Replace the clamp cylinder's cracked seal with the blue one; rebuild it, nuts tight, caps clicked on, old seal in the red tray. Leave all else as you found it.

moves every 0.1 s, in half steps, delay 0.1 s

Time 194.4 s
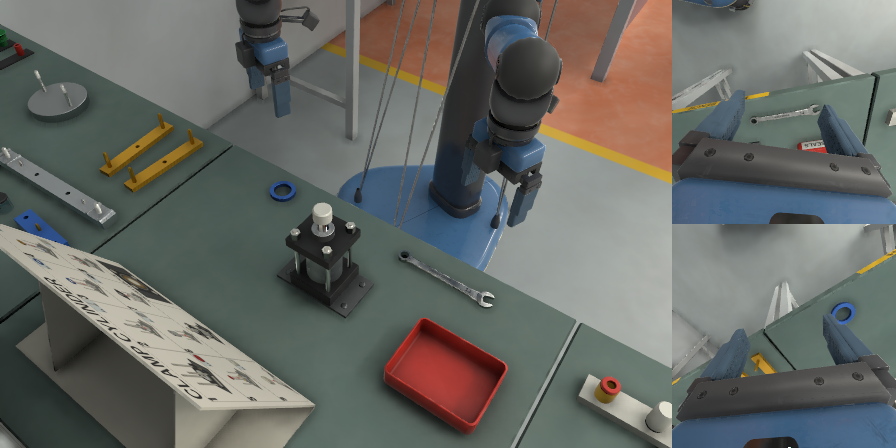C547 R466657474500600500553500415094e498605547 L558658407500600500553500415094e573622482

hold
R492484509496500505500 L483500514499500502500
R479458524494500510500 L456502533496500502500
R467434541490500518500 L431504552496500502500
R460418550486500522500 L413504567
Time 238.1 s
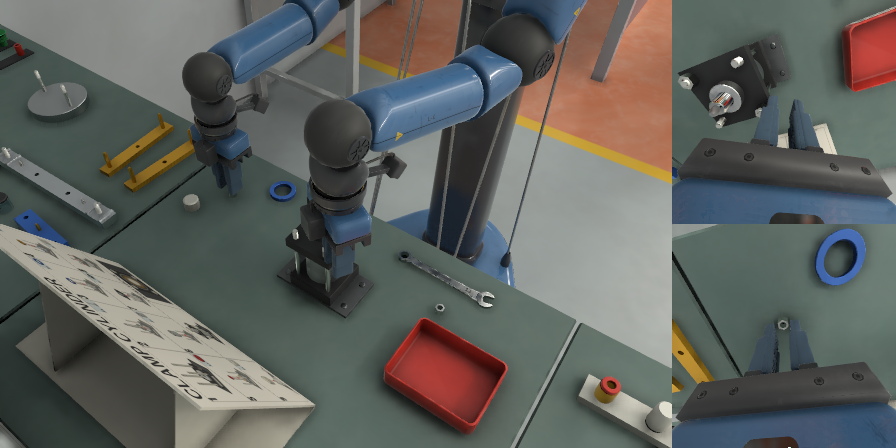C547 R449681441500600500580500440018e497615504 L500658377500600499542500409018e562605429

L498500523
L488500524
L487500518
L483500506
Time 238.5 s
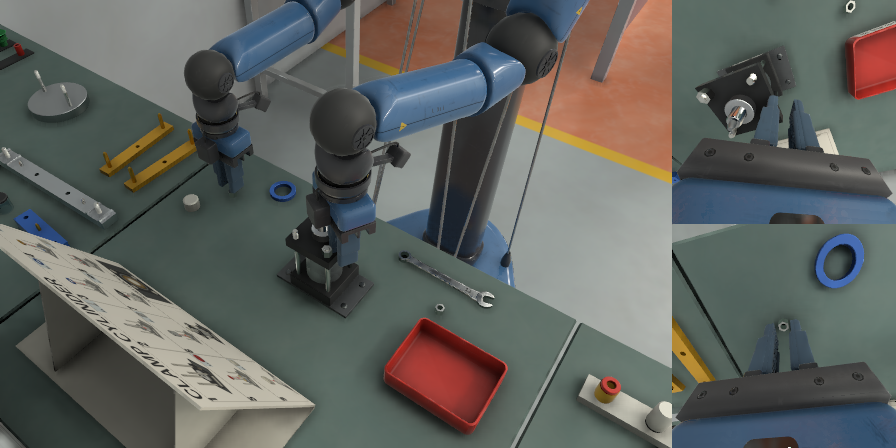C547 R449681441500600500580500440018e497615505 L500658382501600500541499409018e562606431

L461500491
L442498476
L455498474
L482500482
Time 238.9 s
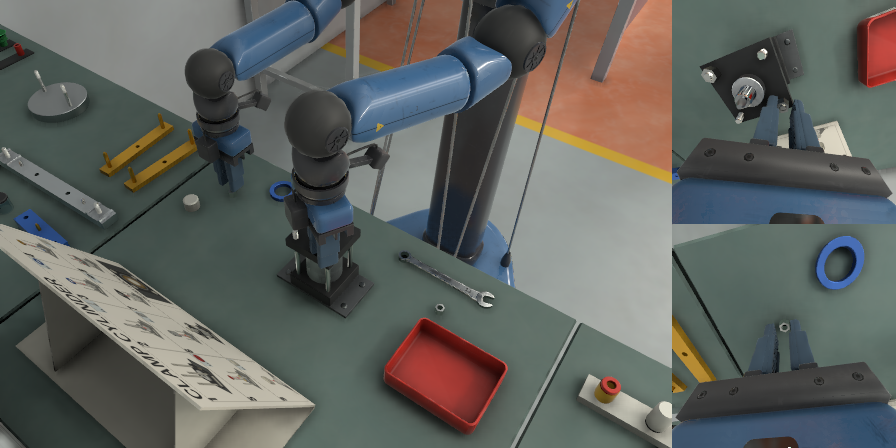C547 R449681442500600500580500440018e497615505 L491658379501600500541500409019e555601427

L502500478
L514498475
L516498483
L516500496
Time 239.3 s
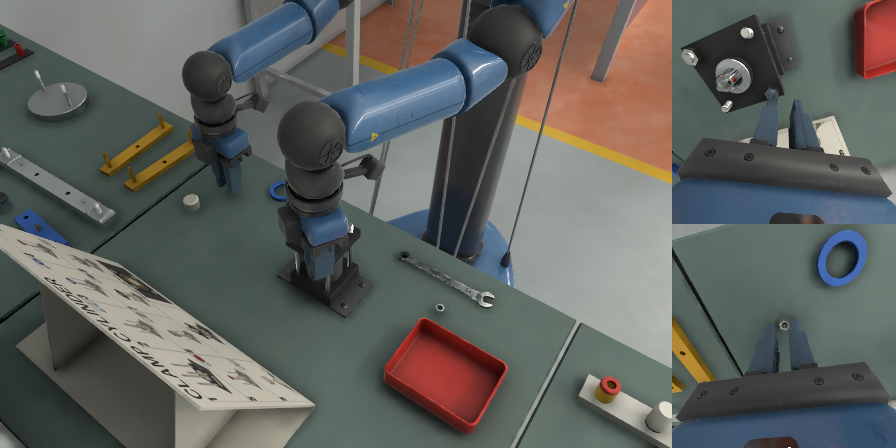C547 R449681441500600500580500440018e497615505 L492658375500600500541500409019e555600425

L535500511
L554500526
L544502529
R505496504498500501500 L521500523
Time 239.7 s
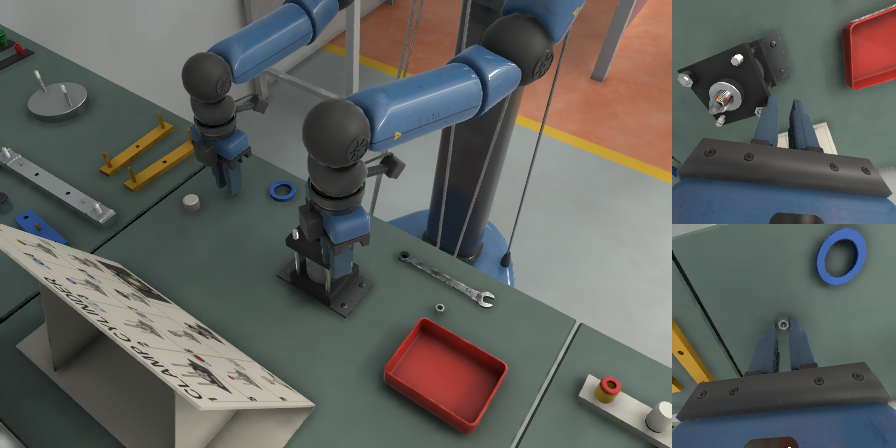C547 R449681441500600500580500440018e497615504 L500658377500600499542499409018e562605429

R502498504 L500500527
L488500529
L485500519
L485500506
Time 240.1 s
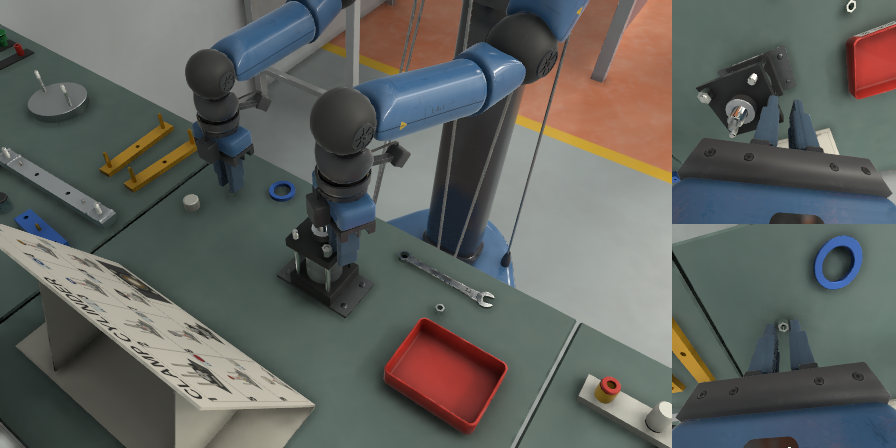C547 R449681441500600500580500440018e497615505 L500658382501600500541499409018e562606431

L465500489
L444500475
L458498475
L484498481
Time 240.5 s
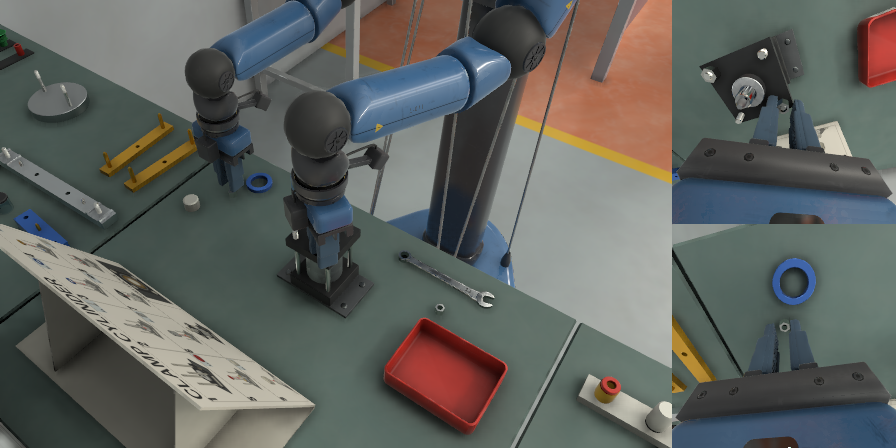C547 R449681442500600500580500440018e497615505 L491658379501600500541500409019e555601427

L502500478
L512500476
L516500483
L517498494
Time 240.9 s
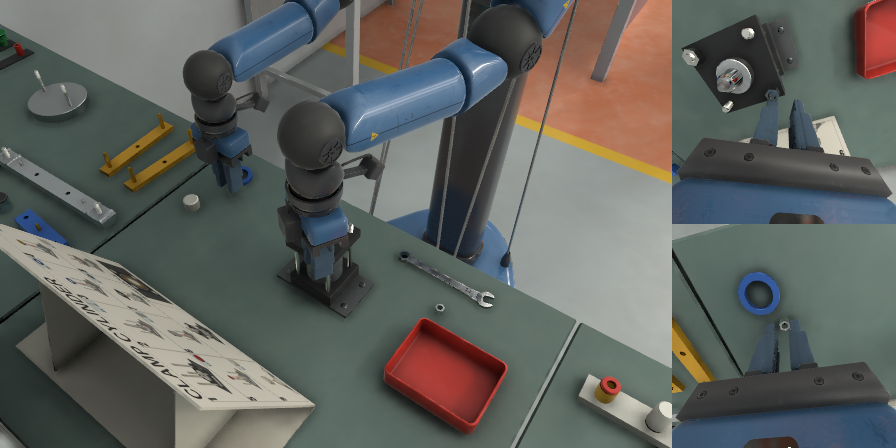C547 R449681441500600500580500440018e497615505 L492658375500600500541500409018e555600425

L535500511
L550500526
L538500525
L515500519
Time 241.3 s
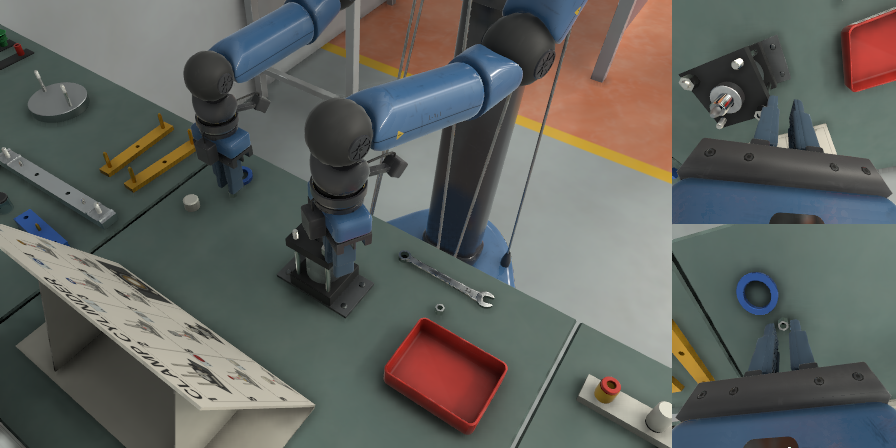C547 R449681441500600500580500440018e497615505 L501658377500600499542499409017e562605429

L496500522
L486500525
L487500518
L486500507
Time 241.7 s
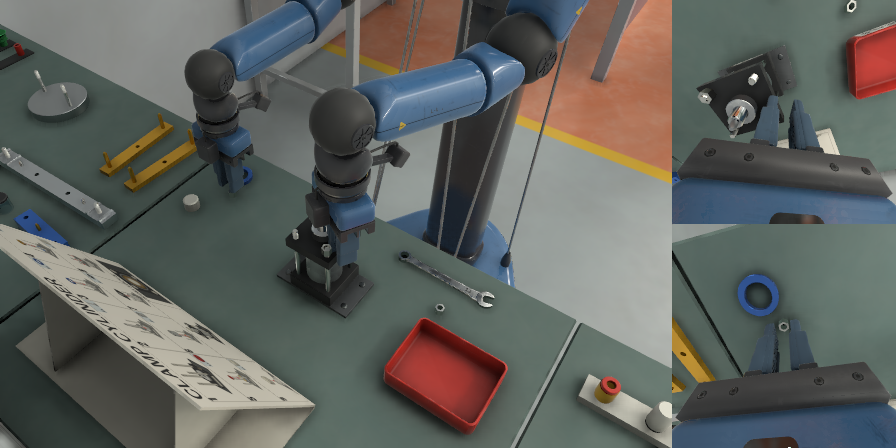C547 R449681441500600500580500440018e497615505 L499658382500600500541500409018e562606431

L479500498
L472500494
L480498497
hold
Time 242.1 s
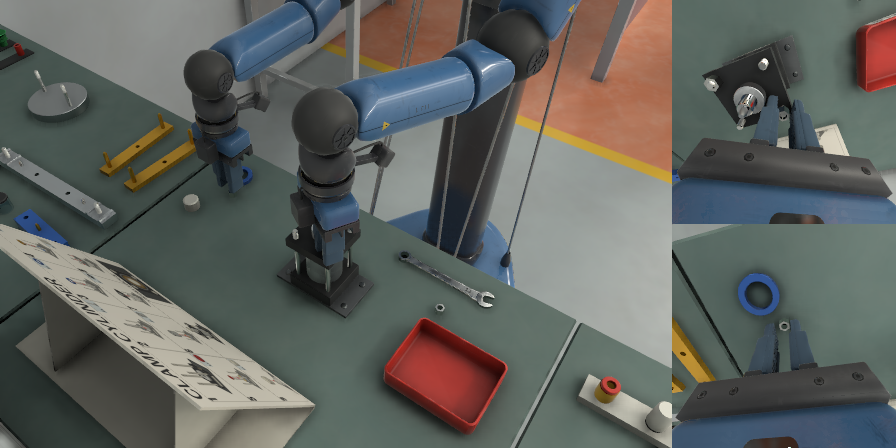C547 R449681441500600500580500440018e497615505 L494658381500600500541500409018e558604430

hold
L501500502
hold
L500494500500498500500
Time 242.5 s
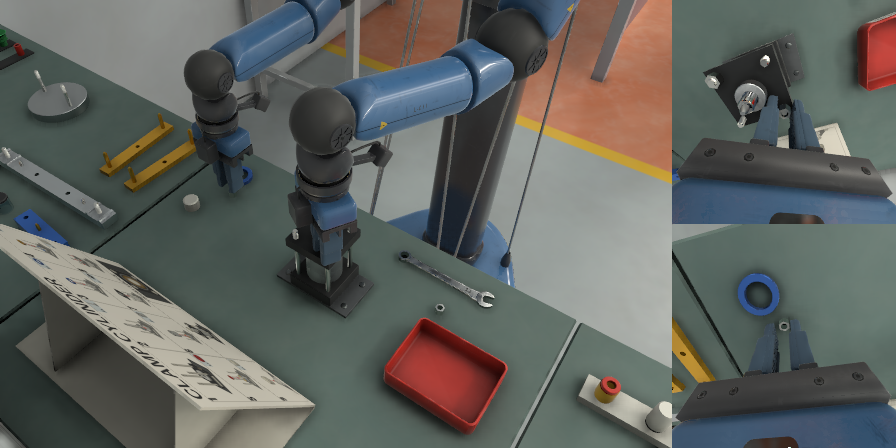C547 R449681441500600500580500440018e497615505 L494658382500600500541500409018e558604430

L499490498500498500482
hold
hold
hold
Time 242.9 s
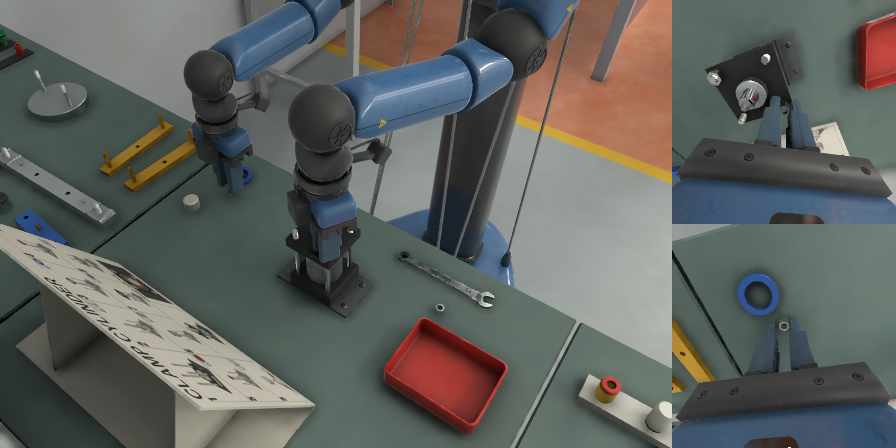C547 R449681441500600500580500440018e497615505 L494657381500600500542500409012e558604429

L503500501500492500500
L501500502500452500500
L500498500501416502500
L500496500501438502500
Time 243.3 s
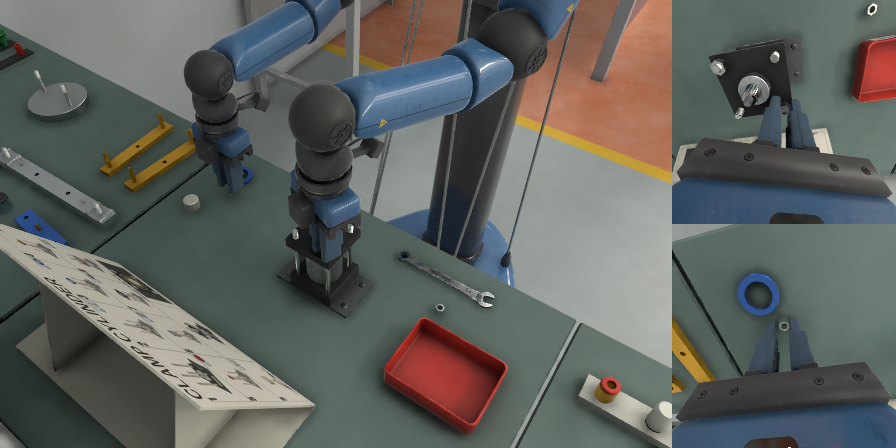C547 R449681441500600500580500440018e497615505 L494657381500600500570500429012e558604429

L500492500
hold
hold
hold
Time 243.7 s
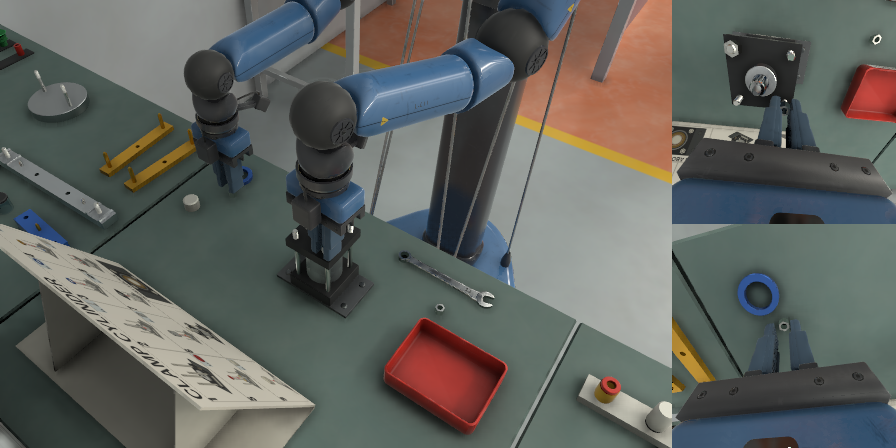C547 R449681441500600500580500440018e497615505 L494656381499600500576500436012e558604429

R518484482500486500500 L503488501
R537466463500472500500 L506478499
R555452449500460500500 L522470495500498500500
R566442441500452500500 L542464490500496500500
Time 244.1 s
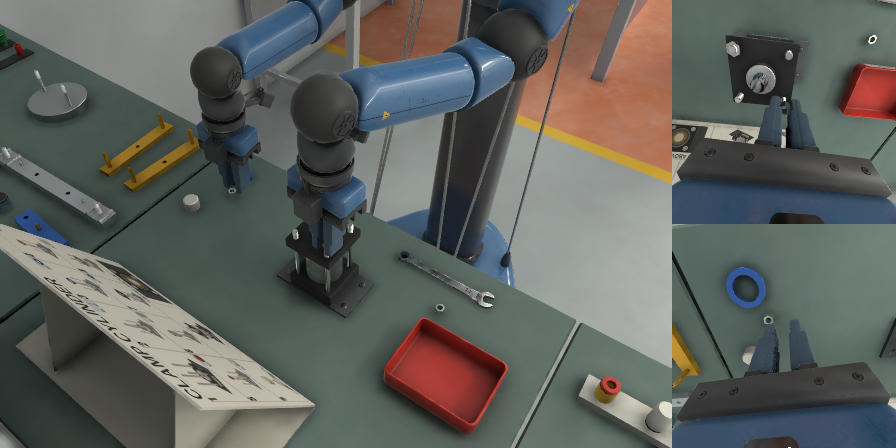C547 R456674434500600500590500456018e498615503 L496651381499600500577500436012e559605429

R572438434500448500500 L569468485500494500500
R574436430500446500500 L588480479501492497500
R575436432502446499500 L592508477501492497500
R573438433501446497500 L590536478500492500500
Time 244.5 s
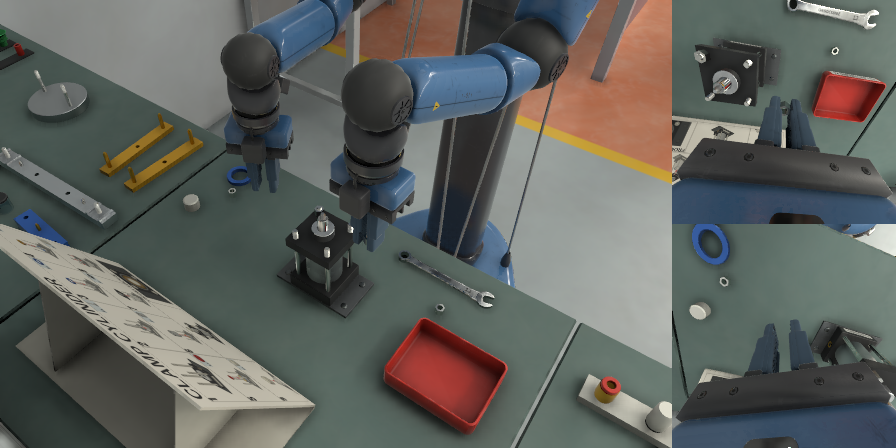C547 R473660419499600500600501496018e500613494 L514648377500600500580500440012e569609431

R572450431499448498500 L587564480500490500500
R572462434499450498500 L582584480499490498500
R561476444500458500500 L580590481499490498500
R547490456500470500500 L577586483500492500500
